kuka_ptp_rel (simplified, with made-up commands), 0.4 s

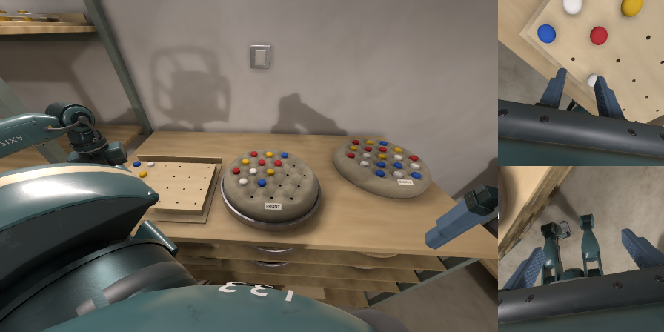R joints 118 44 -87 122 -60 98 -99, 323 -141 273, 0 0 -100, 0 -100 0, 110. L joints 84 130 -87 114 -87 88 -129, 145 581 114, -1 0 -100, 92 -39 0, 42. Torso joints 361. Base. Head 36 40. Camera 98 50 479, 62 45 -64, 59 -80 0

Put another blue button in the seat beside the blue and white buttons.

R: PTP_REL {A1 0.04, A2 0.02, A3 0.04, A4 -0.09, A5 0.06, A6 0.07, A7 -0.07}
L: PTP_REL {A1 0.35, A2 2.02, A3 -6.40, A4 -9.85, A5 -1.06, A6 -5.40, A7 -12.09}
